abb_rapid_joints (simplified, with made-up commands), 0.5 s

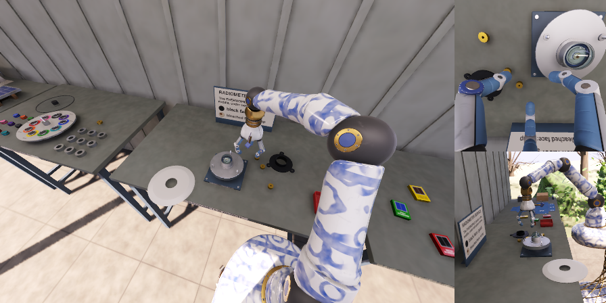R joints 6 37 48 85 -28 71 -15, 513 217 140, 0 -1 -100, 49 87 -1, 71, tips 0 -43 147, 37 22 146, -38 22 147. Torso joints 501. Base. Head 17 48. Camera 15 174 673, 64 19 -74, 29 -96 0
MoveAbsJ [5.9,36.5,48.1,85.1,-28.1,71.4,-14.7], v10, fine, tool0;
g_MoveTo 70.9;
Set_thumb [0.0,-43.4,146.6];
Set_index [37.3,21.6,146.2];
Set_middle [-37.9,21.9,147.0];
Set_torso [500.7];
Set_base [0.0,0.0,0.0];
Set_head [16.6,48.1];

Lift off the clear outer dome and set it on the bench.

MoveAbsJ [-6.9,38.6,46.7,84.3,-28.7,70.0,-3.2], v300, fine, tool0;
g_MoveTo 71.1;
Set_thumb [0.0,-43.6,146.6];
Set_index [37.6,21.9,146.2];
Set_middle [-38.3,22.3,146.9];
Set_head [16.5,48.1];
